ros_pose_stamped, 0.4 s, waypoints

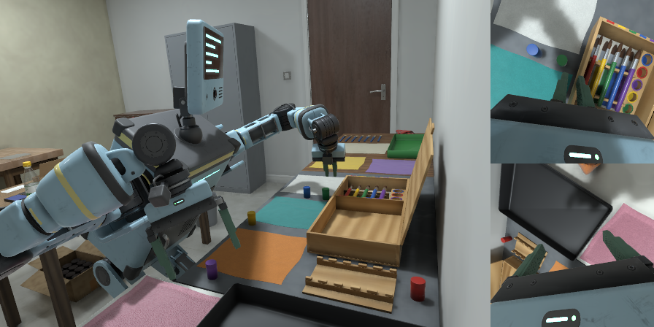R 435 -390 201, 33 0 -94, -72 -65 -25, 110. L 481 383 122, -4 43 -90, 100 9 0, 18. Base. Camera 759 -816 495, -45 86 -25, 89 44 -9
right_pose: {position: {x: 0.4351, y: -0.3898, z: 0.2010}, orientation: {x: -0.896, y: 0.411, z: -0.152, w: 0.070}}
right_gripper: {position: 0.1100}
left_pose: {position: {x: 0.4812, y: 0.3829, z: 0.1224}, orientation: {x: -0.658, y: -0.720, z: -0.150, w: 0.163}}
left_gripper: {position: 0.0176}
base: {forward: 0.0000, left: 0.0000, turn_left: 0.000}

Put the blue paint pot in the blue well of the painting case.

right_pose: {position: {x: 0.4350, y: -0.3898, z: 0.2011}, orientation: {x: -0.896, y: 0.411, z: -0.153, w: 0.070}}
left_pose: {position: {x: 0.3992, y: 0.3770, z: 0.1122}, orientation: {x: -0.619, y: -0.733, z: -0.184, w: 0.214}}
base: {forward: 0.0001, left: -0.0001, turn_left: 0.000}
